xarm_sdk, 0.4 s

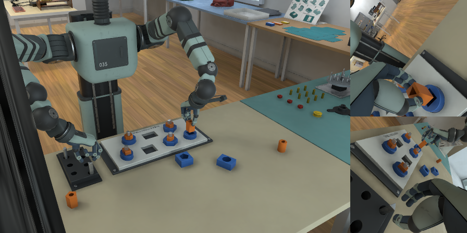R 499 -232 89, 0 1 -100, 7 100 1, 26, tips 13 20 104, 20 59 105, 5 58 105, -9 34 55. L 457 185 87, 0 0 -100, 100 2 0, 21, tips 12 -23 104, 19 -56 106, 5 -56 105, -8 -36 47. Base. Camera 1344 -406 698, -75 44 -49, 50 87 1
right.set_servo_cartesian([498.6, -232.1, 89.2, 179.6, -0.1, 175.8])
right.set_gripper_position(273)
right.move_thumb(13.0, 20.0, 104.4)
right.move_index(20.1, 58.6, 105.0)
right.move_middle(4.8, 58.3, 105.1)
right.move_ring(-8.6, 33.9, 55.0)
left.set_servo_cartesian([456.6, 184.5, 86.5, -179.8, 0.0, 91.0])
left.set_gripper_position(219)
left.move_thumb(12.3, -22.9, 104.0)
left.move_index(19.5, -56.0, 105.5)
left.move_middle(5.4, -56.4, 105.0)
left.move_ring(-8.2, -36.4, 47.1)
base.move(0.0, 0.0, 0.0)

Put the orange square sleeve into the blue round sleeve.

right.set_servo_cartesian([495.1, -230.1, 82.4, 180.0, 0.4, 174.4])
right.set_gripper_position(275)
right.move_thumb(13.1, 19.8, 104.4)
right.move_index(20.1, 58.7, 105.0)
right.move_ring(-8.6, 33.9, 54.8)
left.set_servo_cartesian([457.9, 184.8, 84.0, -179.8, -0.5, 91.6])
left.set_gripper_position(64)
left.move_thumb(13.3, -34.8, 100.9)
left.move_index(19.5, -50.0, 103.5)
left.move_middle(5.2, -51.6, 103.2)
left.move_ring(-8.2, -36.0, 47.0)
